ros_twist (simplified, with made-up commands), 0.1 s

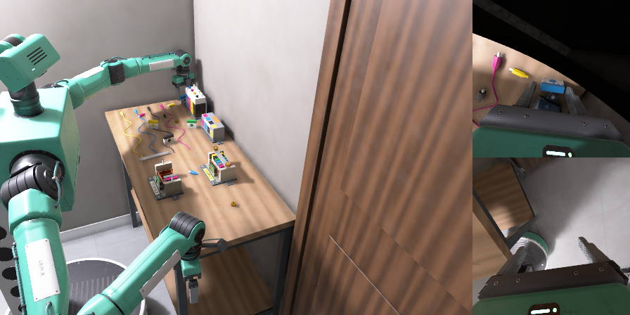R 440 -404 32, 0 0 -100, 0 -100 0, 110. L 604 760 41, -1 1 -100, 89 46 0, 61. Base. Camera 353 -1123 961, 23 79 -57, 97 -26 3

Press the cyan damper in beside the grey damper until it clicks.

right_twist: {linear: {x: 0.000, y: 0.000, z: 0.000}, angular: {x: 0.00, y: 0.00, z: 0.00}}
right_gripper: {position: 0.110}
left_twist: {linear: {x: 0.000, y: 0.000, z: 0.000}, angular: {x: -0.03, y: -0.03, z: 0.00}}
left_gripper: {position: 0.021}
cmd_vel: {linear: {x: 0.000, y: 0.000}, angular: {z: 0.00}}
